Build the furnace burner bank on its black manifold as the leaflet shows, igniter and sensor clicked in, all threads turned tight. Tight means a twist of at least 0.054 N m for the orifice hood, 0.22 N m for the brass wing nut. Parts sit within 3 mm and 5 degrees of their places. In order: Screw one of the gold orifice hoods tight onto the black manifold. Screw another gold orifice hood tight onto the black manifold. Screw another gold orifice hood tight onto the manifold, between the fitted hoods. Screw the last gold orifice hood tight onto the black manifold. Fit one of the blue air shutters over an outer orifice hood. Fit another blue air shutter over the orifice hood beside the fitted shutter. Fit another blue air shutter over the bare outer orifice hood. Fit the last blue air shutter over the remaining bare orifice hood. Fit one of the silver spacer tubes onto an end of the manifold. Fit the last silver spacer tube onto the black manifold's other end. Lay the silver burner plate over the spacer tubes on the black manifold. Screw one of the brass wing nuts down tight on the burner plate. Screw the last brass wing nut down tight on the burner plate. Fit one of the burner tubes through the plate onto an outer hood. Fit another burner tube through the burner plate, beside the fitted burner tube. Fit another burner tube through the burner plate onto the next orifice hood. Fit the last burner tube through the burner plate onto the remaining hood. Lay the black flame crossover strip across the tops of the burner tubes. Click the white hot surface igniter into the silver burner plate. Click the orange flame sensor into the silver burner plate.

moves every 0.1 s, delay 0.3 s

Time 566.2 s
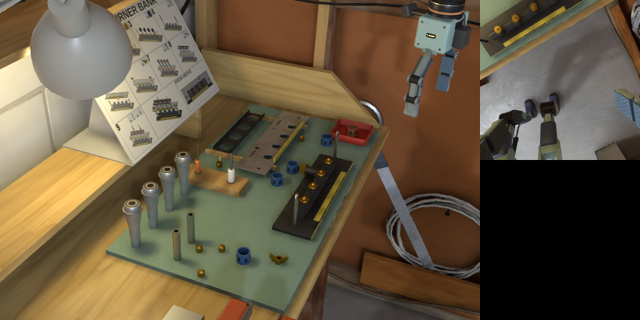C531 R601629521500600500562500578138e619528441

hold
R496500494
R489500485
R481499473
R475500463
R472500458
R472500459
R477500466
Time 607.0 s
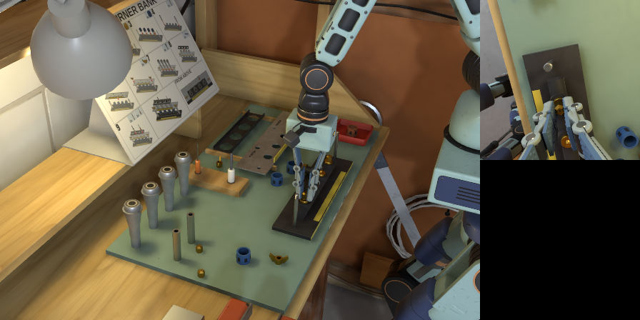C531 R544685523500600500410500544012e585537520

R500503500500557500500
R500503500501557500500
R500503500501558500500
R500503500500558500500
R500503500500558500500
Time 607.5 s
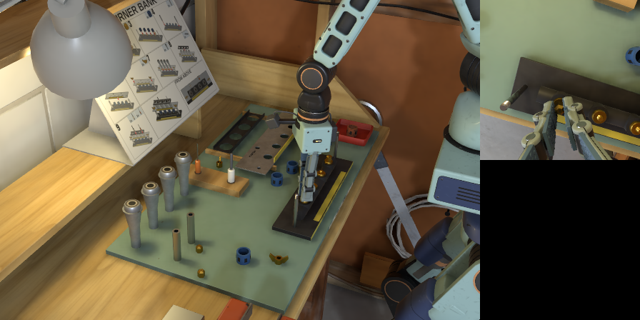C531 R544685523499600500495500600012e585538510

R500503500500558500500e496509475
R500503500500557500500
R500503500500557500500
R500503500500557500500
R499503500500558499500
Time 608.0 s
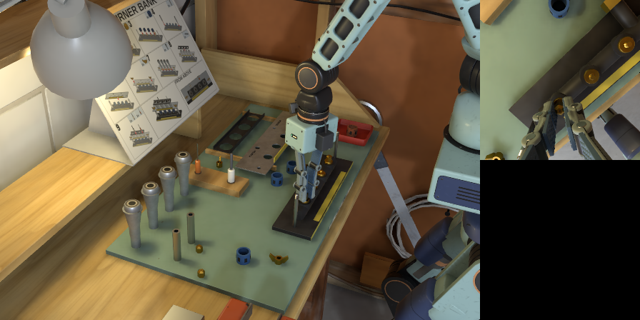C531 R543685523499600500586501552012e585541499

R500503500500557499500e498515474
R500503500500558500500
R500503500501558500500
R500503500501557500500
R500503501500557500500e498517477
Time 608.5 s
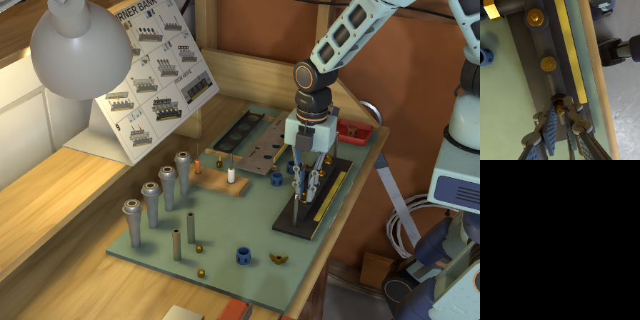C531 R543685523500600500587500450012e585547487

R500502501500558500500
R500502501500558499500
R500502500500558499500
R500502500501557500500e499519480
R500502500501553500500
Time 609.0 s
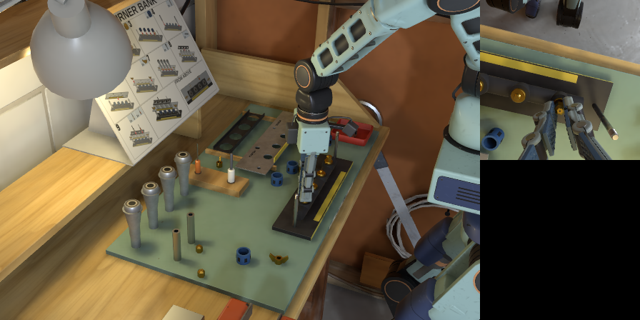C531 R543685523499600500498500400012e585554475

R500502500500533500500
R500502500500513500500
hold
hold
R500502500500500500511
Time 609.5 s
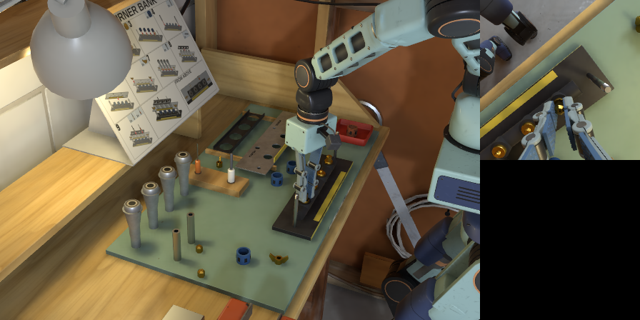C531 R543685523499600500425499434012e585561467

hold
hold
hold
R500500500500496500500
R500500500500475500500e500496505
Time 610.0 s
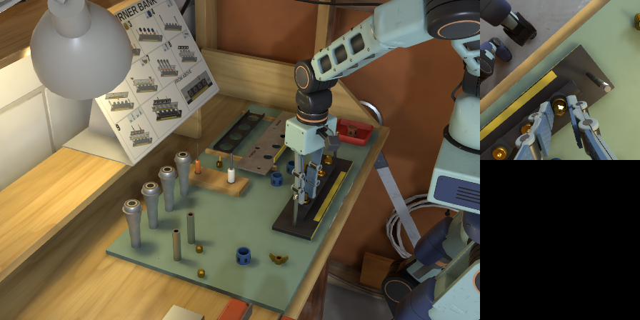C531 R543686523499600500425500434024e585562467

R500500500500453500500
R500500500500443500500
R500500500500441500500
R500500500500440500500e500485518
R500499500500440500500
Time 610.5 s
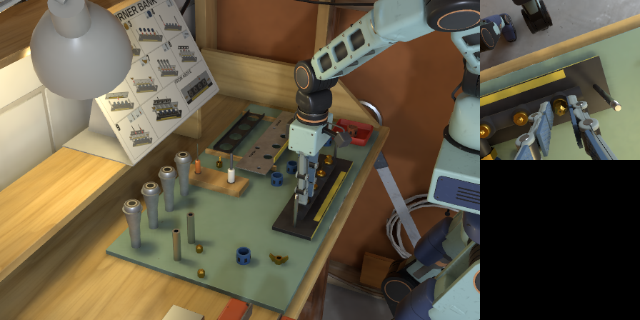C531 R543686523499600500463500407023e585559469

R500499499500440500500
R500500500500441500500
R500500500500441500500
R500500500500440500500e500488521
R500500500500441500500
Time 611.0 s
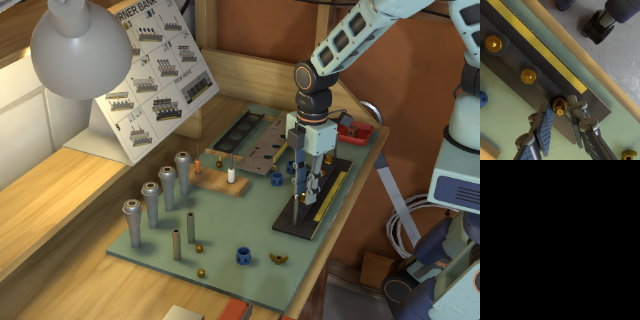C531 R543686523500600500568500426024e585550481

R500500500500442500500
R500500500500441500500
R500500500500440500500
R500500500500441500500e500493520
R500500500500441500500
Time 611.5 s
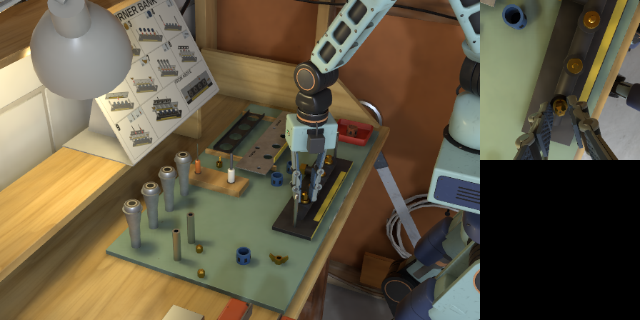C531 R543686523499600500596500529023e584544493

R500500500500440499500
R500500501500440499500
R500499500500441500500
R500499500500441500500
R500500500500440500500e501498518
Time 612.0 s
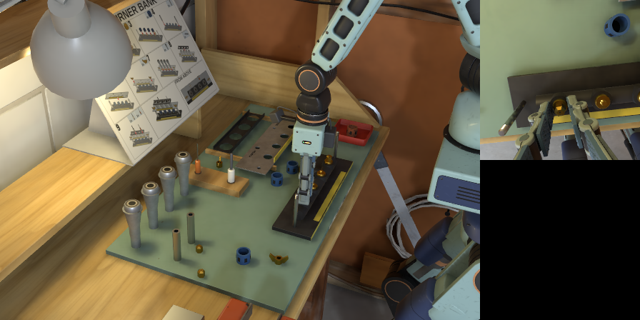C531 R543686523500600500516500599023e584540505

R500500500499441500500
R501500500499442500500
R500500500500442500500
R500500500500441500500
R499500500500440500500e500500515
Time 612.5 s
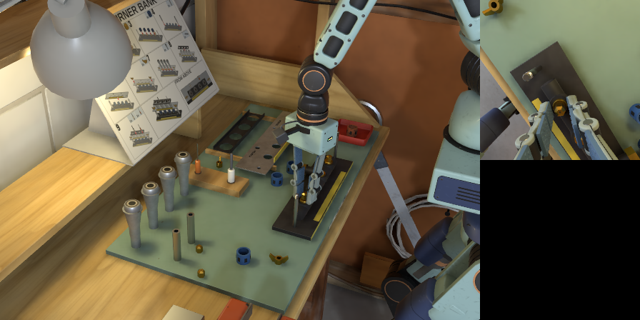C531 R543686523500600500418500557023e584538516

R500500500500441500500
R500500499500446500500
R500500500500467500500
R500500500500489500477
R500500500500498500500
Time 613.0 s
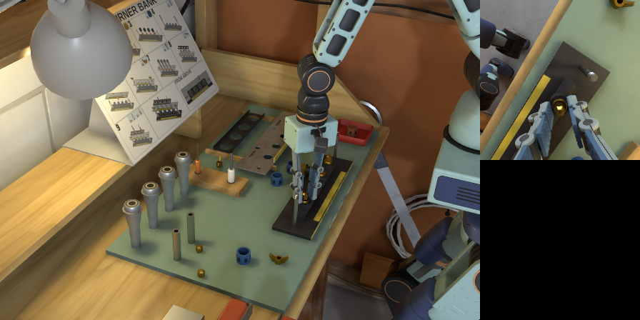C531 R543686523500600500413500450023e584538525

hold
hold
hold
hold
R500500500500505500500
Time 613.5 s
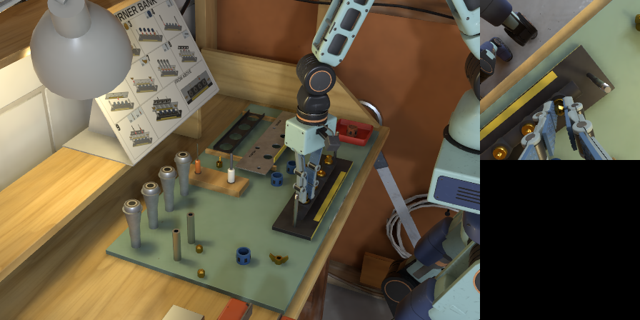C531 R543686523500600500425500434013e584538528

R500500500500525500500
R500500500500547500500
R500500500500557500500
R500500500500559500500e499500480
R500500500500559500500
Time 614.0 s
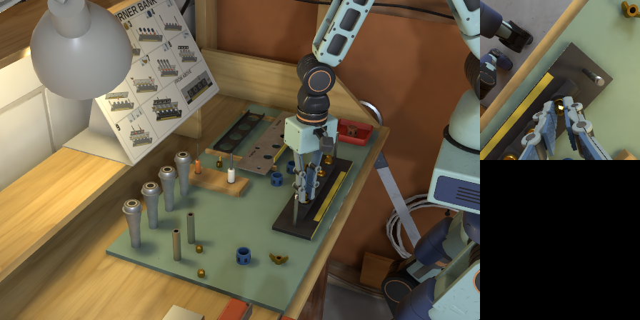C531 R543686523500600500410500456012e584538527

R500500500500560500500
R500500500500559500500
R500500500500559500500
R500500500500558500500e500503478
R500500500500559500500
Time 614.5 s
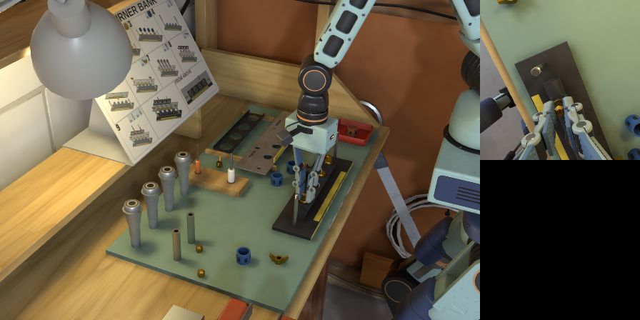C531 R544686523500600500422500562012e584538517

R500500500501560500500
R500500500500560499500
R500500500500558500500
R500500500500558500500
R500500500500559500500
